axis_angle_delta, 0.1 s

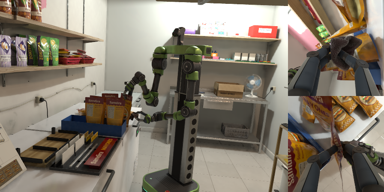R 469 -175 1104, 7 -41 -91, -98 -18 1, 0, tips 0 -3 144, 12 8 148, -12 12 151. L 343 -182 941, 80 -51 32, 52 30 -80, 0, tips 0 10 144, 12 -8 148, -12 -6 147. Base. Camera 1457 1576 1477, -55 -82 -17, -83 55 6

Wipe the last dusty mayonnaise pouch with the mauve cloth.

right position: 0.0 0.0 -0.4; rotation: -0.29 -0.15 -0.95 0.3; thumb: 0.0 1.9 -1.1; index: 0.0 -1.9 -1.0; middle: 0.0 -2.5 -1.3
left position: 0.0 0.0 0.0; rotation: 0.96 -0.27 -0.11 0.2; gripper: 0.0; thumb: 0.0 -2.1 -1.1; index: 0.0 2.1 -1.1; middle: 0.0 1.9 -0.9
base: 0.0 0.0 0.0
